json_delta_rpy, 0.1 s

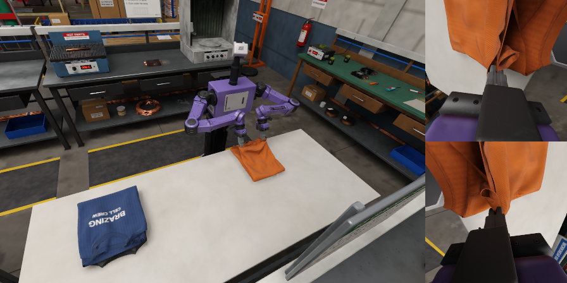R 409 -86 934, 42 0 -91, 91 1 42, 4. L 407 106 935, 42 1 -91, -91 -1 -42, 3. Base. Camera 1256 -774 1909, -65 35 -67, 41 91 7

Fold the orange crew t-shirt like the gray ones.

{"right": {"position": {"x": -5.1, "y": -0.1, "z": -6.3}, "rotation": {"roll": 0.2, "pitch": -0.9, "yaw": 0.0}, "grip": 0.07}, "left": {"position": {"x": -5.0, "y": 0.0, "z": -6.4}, "rotation": {"roll": 0.1, "pitch": -1.0, "yaw": -0.2}, "grip": 0.00}}
